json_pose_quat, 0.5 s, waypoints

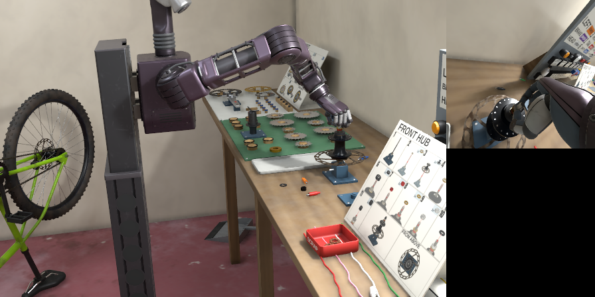R 565 -88 167, 13 11 -98, 65 -76 0, 6, tips 15 25 91, 15 50 92, 6 37 55, -8 35 48, -18 34 44. Base. Camera -22 -1746 673, 12 94 -30, 99 -15 -6
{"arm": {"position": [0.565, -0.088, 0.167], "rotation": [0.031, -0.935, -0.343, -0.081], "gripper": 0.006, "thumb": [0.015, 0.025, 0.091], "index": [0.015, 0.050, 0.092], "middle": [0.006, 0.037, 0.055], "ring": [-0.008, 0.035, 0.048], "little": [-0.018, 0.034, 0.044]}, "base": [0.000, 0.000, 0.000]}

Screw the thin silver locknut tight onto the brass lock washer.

{"arm": {"position": [0.565, -0.090, 0.166], "rotation": [0.025, -0.951, -0.298, -0.083], "gripper": 0.028, "thumb": [0.012, 0.007, 0.092], "index": [0.012, 0.069, 0.092], "middle": [0.006, 0.037, 0.059], "ring": [-0.008, 0.035, 0.051], "little": [-0.018, 0.034, 0.045]}, "base": [0.000, 0.000, -0.001]}
